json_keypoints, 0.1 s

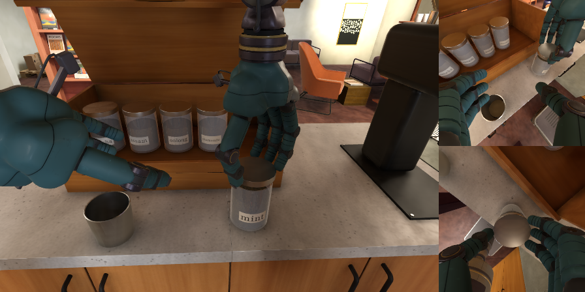R 592 102 175, 1 -2 -100, 67 -75 3, 97, tips 0 -63 232, 37 52 234, 0 62 235, -37 48 233. L 538 362 225, 61 -44 -65, -61 -79 -4, 126, tips 0 78 232, 37 -76 235, 0 -76 235, -37 -76 234. Camera 147 214 487, 86 -6 -51, -7 -100 0
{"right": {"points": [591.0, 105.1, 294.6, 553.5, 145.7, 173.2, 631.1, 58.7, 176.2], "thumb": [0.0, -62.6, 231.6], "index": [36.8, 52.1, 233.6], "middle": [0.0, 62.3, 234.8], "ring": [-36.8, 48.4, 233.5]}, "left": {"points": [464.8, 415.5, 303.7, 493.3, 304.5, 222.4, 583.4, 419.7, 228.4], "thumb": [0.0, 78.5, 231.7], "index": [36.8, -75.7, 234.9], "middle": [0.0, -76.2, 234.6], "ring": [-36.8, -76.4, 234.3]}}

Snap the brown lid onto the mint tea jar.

{"right": {"points": [591.4, 105.3, 286.8, 559.9, 141.6, 165.6, 627.8, 65.3, 168.1], "thumb": [0.0, -39.2, 227.5], "index": [36.9, 41.9, 232.3], "middle": [0.0, 39.1, 231.5], "ring": [-36.9, 42.1, 232.6]}, "left": {"points": [464.6, 415.4, 303.8, 492.9, 304.2, 222.6, 583.3, 419.8, 228.5], "thumb": [0.0, 78.8, 231.7], "index": [36.9, -76.0, 234.9], "middle": [0.0, -77.1, 234.4], "ring": [-36.9, -76.5, 234.2]}}
